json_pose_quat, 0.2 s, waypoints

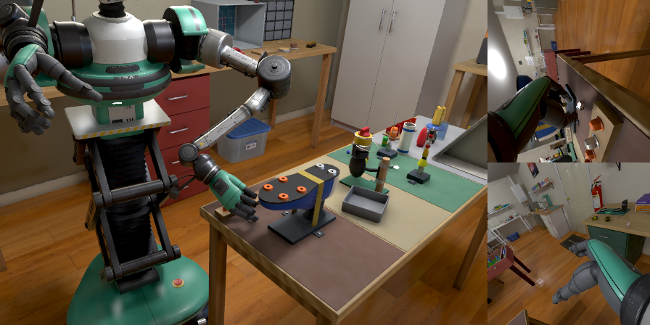R 527 -187 409, 63 56 -54, 70 -72 6, 96, tips 15 -12 123, 21 106 124, 4 106 125, -13 107 122, -28 104 102. L 454 209 35, 11 76 -64, -99 15 1, 13, tips 15 -27 125, 16 -66 126, 6 -43 75, -10 -40 67, -22 -39 60. Base. Camera 1136 -254 614, -75 47 -46, 51 86 5
{"right": {"position": [0.527, -0.187, 0.409], "rotation": [0.155, -0.806, -0.344, -0.456], "gripper": 0.096, "thumb": [0.015, -0.012, 0.123], "index": [0.021, 0.106, 0.124], "middle": [0.004, 0.106, 0.125], "ring": [-0.013, 0.107, 0.122], "little": [-0.028, 0.104, 0.102]}, "left": {"position": [0.454, 0.209, 0.035], "rotation": [0.321, -0.588, 0.688, 0.279], "gripper": 0.013, "thumb": [0.015, -0.027, 0.125], "index": [0.016, -0.066, 0.126], "middle": [0.006, -0.043, 0.075], "ring": [-0.010, -0.040, 0.067], "little": [-0.022, -0.039, 0.060]}, "base": [0.000, 0.000, 0.000]}

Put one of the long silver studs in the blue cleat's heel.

{"right": {"rotation": [0.155, -0.807, -0.343, -0.456]}, "left": {"position": [0.454, 0.209, 0.024], "gripper": 0.014, "thumb": [0.015, -0.026, 0.125], "middle": [0.006, -0.044, 0.075], "little": [-0.021, -0.039, 0.059]}}
